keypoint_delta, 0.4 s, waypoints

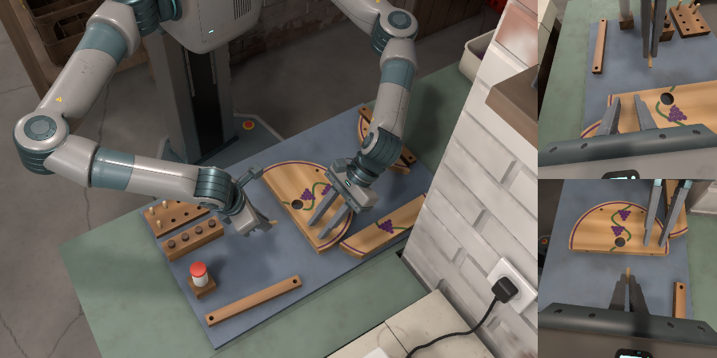R -17 1115 663, 39 90 21, 44 2 -90, 8. L 113 1135 663, -50 81 -30, -53 0 85, 32. Base. Camera 1966, 0 81 58, 100 1 0

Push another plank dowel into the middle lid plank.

R542548446551459526547458543 L493527499501501505500503505 B500500500
